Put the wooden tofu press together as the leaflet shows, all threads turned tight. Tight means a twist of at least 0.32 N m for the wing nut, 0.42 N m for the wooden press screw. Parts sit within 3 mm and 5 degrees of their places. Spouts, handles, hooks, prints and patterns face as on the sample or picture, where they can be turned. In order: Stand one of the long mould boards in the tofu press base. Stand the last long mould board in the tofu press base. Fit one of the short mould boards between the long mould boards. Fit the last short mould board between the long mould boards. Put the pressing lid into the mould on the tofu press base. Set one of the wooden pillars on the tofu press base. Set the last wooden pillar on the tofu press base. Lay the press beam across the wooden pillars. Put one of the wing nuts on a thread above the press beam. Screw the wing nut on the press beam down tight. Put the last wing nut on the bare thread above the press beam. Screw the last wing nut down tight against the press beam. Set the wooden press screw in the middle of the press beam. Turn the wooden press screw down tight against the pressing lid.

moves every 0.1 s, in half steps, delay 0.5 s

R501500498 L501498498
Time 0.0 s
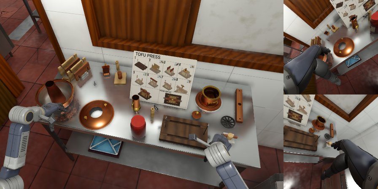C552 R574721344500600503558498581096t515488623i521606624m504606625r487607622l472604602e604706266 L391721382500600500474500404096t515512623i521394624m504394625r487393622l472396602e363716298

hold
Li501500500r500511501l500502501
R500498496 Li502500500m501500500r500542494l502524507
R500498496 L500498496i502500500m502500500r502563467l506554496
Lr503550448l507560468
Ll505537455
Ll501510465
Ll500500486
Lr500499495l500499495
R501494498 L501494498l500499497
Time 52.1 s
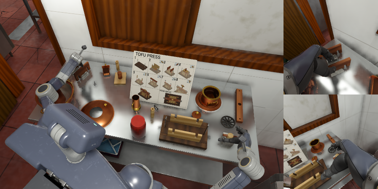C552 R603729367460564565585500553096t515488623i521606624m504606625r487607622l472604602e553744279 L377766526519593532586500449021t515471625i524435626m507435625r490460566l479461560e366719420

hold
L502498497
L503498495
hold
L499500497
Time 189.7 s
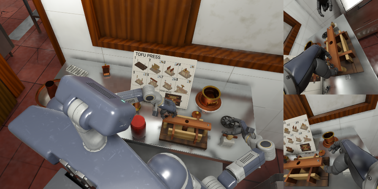C552 R608745386433564537548500588053t514512624i524581626m506581625r490540566l478539559e568724300 L533757410500600500400500496024t521479624i515424625m506456574r490460566l478461559e431722405

L529498477t494494499
L520498465498498499500t497492499
L506498457498496499500t500491499
L492498457t503491500
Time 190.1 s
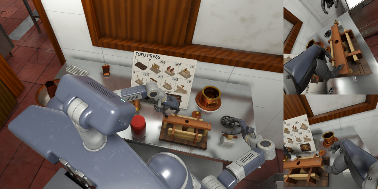C552 R608745386433564537548500588053t514512624i524581626m506581625r490540566l478539559e568724300 L538757415500600500400500493034t519489625i515424625m506456574r490460566l478461559e435719408

L476498461500498500500t506492500
L465500469500498500500t509494501
L458502481500496500500t510499501
L455502498t511504502
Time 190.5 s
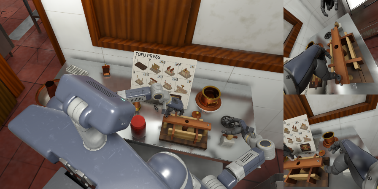C552 R608745386433564537548500588053t514512624i524581626m506581625r490540566l478539559e568724300 L543757411500600500400500492033t509488624i515424625m506456574r490460566l478461559e440717408

L461502517500496500500t506507501e469504501
L471502532t503507501
L488500541498496499500t499507501
L502500540t497507500
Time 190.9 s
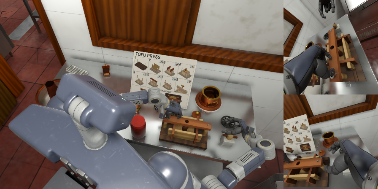C552 R608745386433564537548500588053t514512624i524581626m506581625r490540566l478539559e568724300 L539756406501600500400501490019t510474623i515424625m506456574r490460566l478461559e437721406

L518498533500498500500t495506500
L529498526502498501500t493504500
L535498511502498501500t492501500
L536496497501498498500t492497500
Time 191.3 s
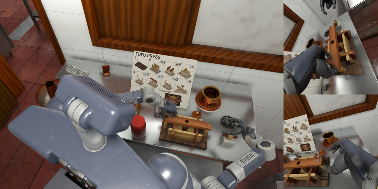C552 R608745386433564537548500588053t514512624i524581626m506581625r490540566l478539559e568724300 L533757411501600500401500487025t522480625i515424625m506456574r490460566l478461559e430722405

L531496481501496498500t494494499
L524498470t496492499
L511498460501498498500t499491499
L497496457498498499500t503491500
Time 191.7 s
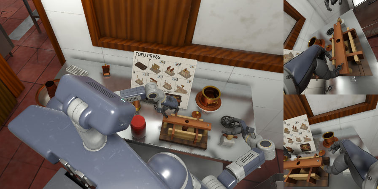C552 R608745386433564537548500588053t514512624i524581626m506581625r490540566l478539559e568724300 L537757416500600500401500485034t519489625i515424625m506456574r490460566l478461559e434720407

L483498458498498499500t506492500e487510495
L470498464498496499500t508494500
L460500477t510498501
L457502491500496500500t511503501
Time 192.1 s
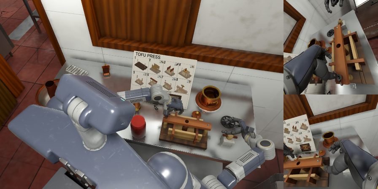C552 R608745386433564537548500588053t514512624i524581626m506581625r490540566l478539559e568724300 L543757412500600501401500483033t509488624i515424625m506456574r490460566l478461559e440718407

L459502511t507506501
L466500527t503507501
L481500538499498502500t500507501
L495500541499496502500t497507501
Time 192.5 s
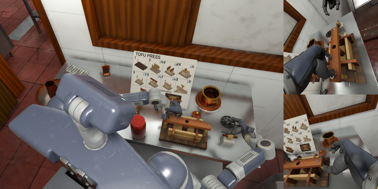C552 R608745386433564537548500588053t514512624i524581626m506581625r490540566l478539559e568724300 L539756406501600500402501481019t512474623i515424625m506456574r490460566l478461559e436722405

L500498528t494506501
Lt492505500
Lt491503500
R496498500 Lt489502500
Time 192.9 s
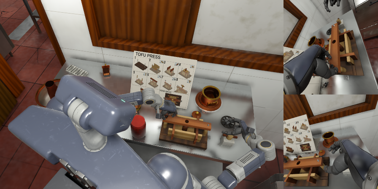C552 R608745386433564537548500588053t514512624i524581626m506581625r490540566l478539559e568724300 L533757409501600500402501480023t521478624i515424625m506456574r490460566l478461559e431724404

L496500507t489501499
L510500515501500498500t488501499
L522498522501498498500t489500499
L518496517t489497499
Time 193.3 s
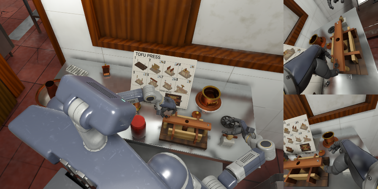C552 R608745386433564537548500588053t514512624i524581626m506581625r490540566l478539559e568724300 L533757413500600499402500478029t522484625i515424625m506456574r490460566l478461559e431722405

Lt489492499
Lt489489499
Lt489486499
Lt489484498
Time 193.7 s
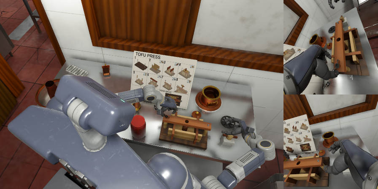C552 R608745386433564537548500588053t514512624i524581626m506581625r490540566l478539559e568724300 L534757414500600499403500477034t518489625i515424625m506456574r490460566l478461559e432722405

L501498507t492495499i500503500
L495498502t497499499i500511500
L489498491t498500500i500511500
L482498483500510500500i501511500e485502503
L476498473500520500500t501486499i501507498m500500499r500500499l500500499e481500505
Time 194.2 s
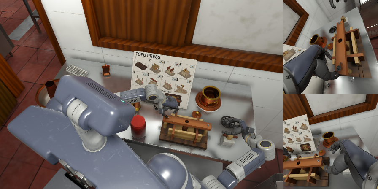C552 R608745386433564537548500588053t514512624i524581626m506581625r490540566l478539559e568724300 L536757415500600499403500477037t517492625i515424625m506456574r490460566l478461559e434721406

L476496473501524498500t502471496i503519493m500500497r500500497l501500498
L481498477500526500500t500498500i499500501m500500501r500500501l501500500
L489498487500524500500t500500501i499496503m500500501r500500501
L494502494499524502500t499497501i499492502
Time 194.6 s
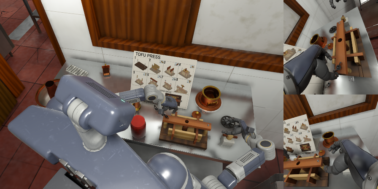C552 R608745386433564537548500588053t514512624i524581626m506581625r490540566l478539559e568724300 L535757414500600500403500477031t515492624i515434625m506456574r490460566l478461559e432722406

L497500498500524500500t500490498i501508497
L498498499500524500500t502473492i504526489m500500497r500500497l500499498
L497498501500524500500t504464484i508538480l500500497
L496498500500524500500t504467484i505537478m500500497r500500497
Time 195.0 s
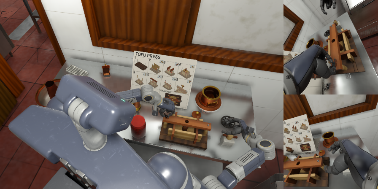C552 R608745386433564537548500588053t514512624i524581626m506581625r490540566l478539559e568724300 L531757410501600500400501493008t516473623i516442623m506457573r490460564l479461558e429722406

L494500494498524499500t503467484i504537477m500500497r500500497l501500498
L494504499500526500500t502473488i506535480m500500497r500500497l501499498
L493504501500544500500t502479491i506530484m500500497r500500497l501499498
L493504501499566502500t500487495i505524489m500500497r500500497l500500498
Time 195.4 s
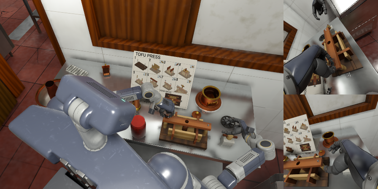C552 R608745386433564537548500588053t514512624i524581626m506581625r490540566l478539559e568724300 L531757409500600500401500511004t516468622i518441624m506456573r490460565l479461559e429720408

L494504499499576502500t497495498i503518493m500500497l500500498
L492504498500580500500t496500500i502512496m500500497r500499497l500500498e562458512
L492504498500580500500t495503501i502509497m500500497l500499498e571454508
L491504500500580500500t495505502i501507498m500499498e581454500
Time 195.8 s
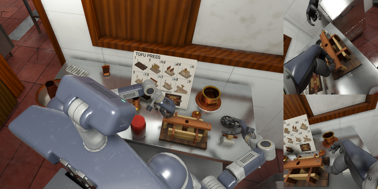C552 R608745386433564537548500588053t514512624i524581626m506581625r490540566l478539559e568724300 L531756409500600500404500529000t518462621i516443625m507456569r490460561l479460555e431718409

L491506500500580500500t494507502i501505498r499498500l500499500e587454489
L489506499499580502500t491508502i501505498m500500501r499499501l500500501
L488506500499580502500t490509502i501504499m500501503r500500502l500500502
L487506502499576502500i500503499m500501504r500501503l501501503
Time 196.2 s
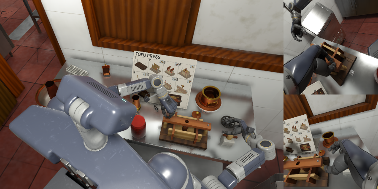C552 R608745386433564537548500588053t514512624i524581626m506581625r490540566l478539559e568724300 L531756409500600500432500573000t521462621i516442625m507456565r490460558l479460553e441711413

L487504502499552502500i501504499m500500504r500501503
Lt488511503i501503499r500500503l501501502
Lm500500502r500500502l500500502
Lm500500502r500500502l500500502
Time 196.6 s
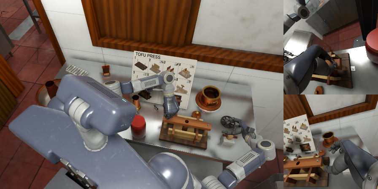C552 R608745386433564537548500588053t514512624i524581626m506581625r490540566l478539559e568724300 L532756409501600500483500599000t526462621i516441625m507455564r490458557l478459552e459701411

hold
L489504503501492503500t488509503i501504499
L489506503501456503500i501505499l500500499
L489506503502422501500m500500499r500500499e406550543
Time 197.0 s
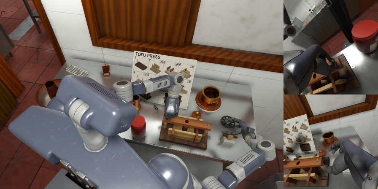C552 R608745386433564537548500588053t514512624i524581626m506581625r490540566l478539559e568724300 L532756409501600499519500598000t529462621i516441626m507456568r490459561l479460555e472694405

L491506504500408500500t492506502i501502499e392554536
L492502502498418499500t494506502i501506499e409548519
L496488500498452499500i501506499
L498472499500482500500
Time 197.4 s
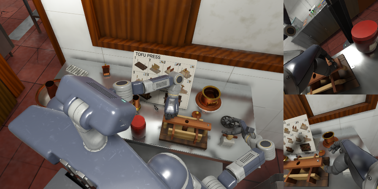C552 R608745386433564537548500588053t514512624i524581626m506581625r490540566l478539559e568724300 L532756409500600499516500599000t526462621i516440626m507456570r490459563l479460557e471695406

L500464500t499499500i499497499m499500502r500500502l500500502
L497468498m499500505
L494482499m500500502r500500502
Lt500499501m500500502r500500502l501500502
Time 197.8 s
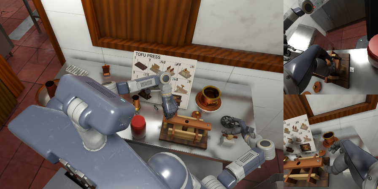C552 R608745386433564537548500588053t514512624i524581626m506581625r490540566l478539559e568724300 L530756409501600500455501589006t516469624i516440626m507456569r490459562l478460556e448706413

hold
Lr500500502
Lr500501501l500501501
hold
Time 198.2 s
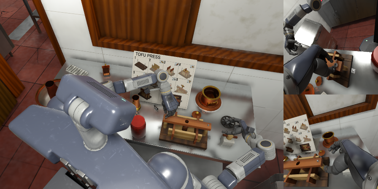C552 R608745386433564537548500588053t514512624i524581626m506581625r490540566l478539559e568724300 L531750409500600500452500587005t515469624i516441625m506456572r490459563l478460557e448705414

L494498499
hold
L496500500500496500500
L497500498500482500500
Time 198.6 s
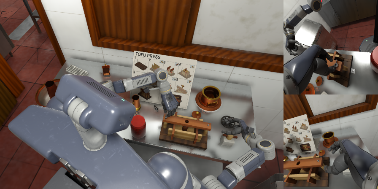C552 R608745386433564537548500588053t514512624i524581626m506581625r490540566l478539559e568724300 L531749410500600500451500587006t515468625i515438625m506456574r490459565l479460559e447705414

L497500498500468500500
L497504498500464500500
L498508499500464500500e470514499
L498506499500464500500
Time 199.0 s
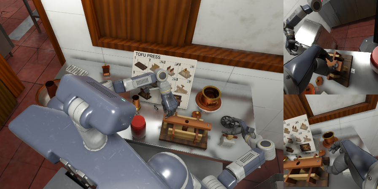C552 R608745386433564537548500588053t514512624i524581626m506581625r490540566l478539559e568724300 L530749410500600500451500587006t515468625i515438625m506456574r490460566l478461560e447705414

L498504499500458500500
L498502499500444500500
L496500500500432500500
L496498500501428498500
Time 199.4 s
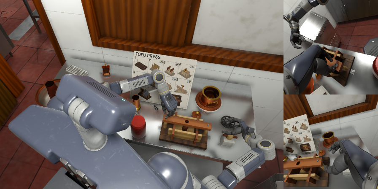C552 R608745386433564537548500588053t514512624i524581626m506581625r490540566l478539559e568724300 L530750409500600500435500576006t515468625i515438625m506456574r490460566l478461560e442708414

L497498498501426498500
L498500496500426500500e487520486
L498500499500426500500
L498500499500426500500
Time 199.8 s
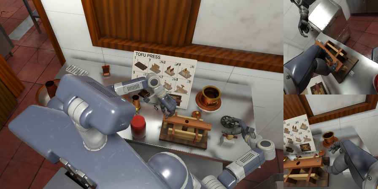C552 R608745386433564537548500588053t514512624i524581626m506581625r490540566l478539559e568724300 L531751410500600500410500544006t515468625i515438625m506456574r490460566l478461560e432714412

L498498499500424500500
L497498501500424500500
L497498501500426500500e546508485
L498500499502426501500
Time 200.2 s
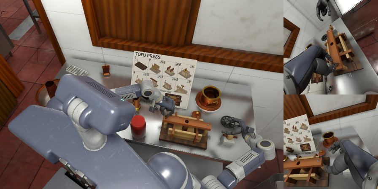C552 R608745386433564537548500588053t514512624i524581626m506581625r490540566l478539559e568724300 L530751409500600500400500497006t515468625i515438625m506456574r490460566l478461560e429718409

L497500501502424501500
L497500498500424500500
L498498499500426500500e566488485
L497498501500426500500
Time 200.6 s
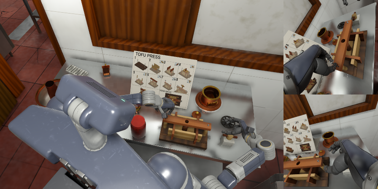C552 R608745386433564537548500588053t514512624i524581626m506581625r490540566l478539559e568724300 L531751409500600500417500444006t515468625i515438625m506456574r490460566l478461560e433723404

L497500501500426500500
L497500498500426500500
L497502498500432500500e560476479
L498512499500446500500e545466498
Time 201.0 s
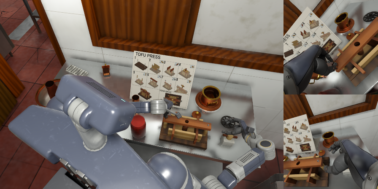C552 R608745386433564537548500588053t514512624i524581626m506581625r490540566l478539559e568724300 L531751409500600500460500408006t515468625i515438625m506456574r490460566l478461560e445724400

L498520499500458500500e534456517
L496524500500462500500e528460516
L495520502500476500500e518476508
L496510500500514500500e490494513
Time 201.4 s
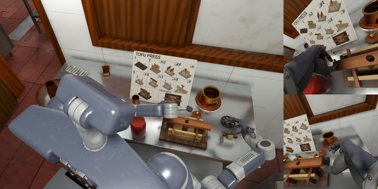C552 R608745386433564537548500588053t514512624i524581626m506581625r490540566l478539559e568724300 L531751409500600500521500402006t515468625i515438625m506456574r490460566l478461560e462719394

L497504498500550500500e466506524
L496502500500564500500t500500499i500501500
L496500500498564499500
L498498499498564499500t500499499
